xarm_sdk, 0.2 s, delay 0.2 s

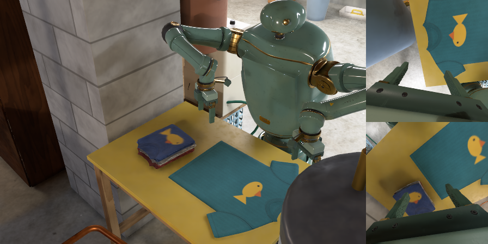R 456 -70 226, 0 0 -100, 31 95 0, 91. L 395 354 188, 0 0 -100, -31 -95 0, 91. Base. Camera 1352 867 1098, -52 -63 -58, -76 65 -3
right.set_servo_cartesian([456.3, -70.3, 225.6, -179.8, -0.1, 161.7])
right.set_gripper_position(703)
left.set_servo_cartesian([395.4, 353.6, 188.4, -179.9, 0.3, -18.0])
left.set_gripper_position(703)
base.move(0.0, 0.0, 0.0)

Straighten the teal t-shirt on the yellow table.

right.set_servo_cartesian([444.9, -70.9, 187.3, -179.9, 0.3, 146.3])
right.set_gripper_position(618)
left.set_servo_cartesian([391.3, 343.4, 159.3, -180.2, -0.2, -33.5])
left.set_gripper_position(618)
